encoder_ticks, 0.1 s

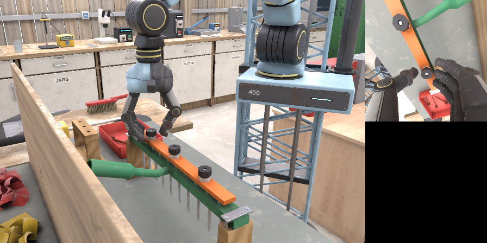R joints 11 22 -19 122 11 37 24, 529 -245 176, 0 -1 -100, 47 -88 1, 38, tips 0 -32 176, 30 29 178, 0 30 178, -30 29 178. Torso joints 523. Camera 1210 144 495, -85 -38 -36, -40 92 -1
2178,2294,1835,3441,2173,2471,2323,38,0,-32,176,30,29,178,0,30,178,-30,29,178,523

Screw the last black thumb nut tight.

2174,2293,1831,3441,2175,2472,2336,31,0,-27,176,30,25,178,0,24,178,-30,25,178,523
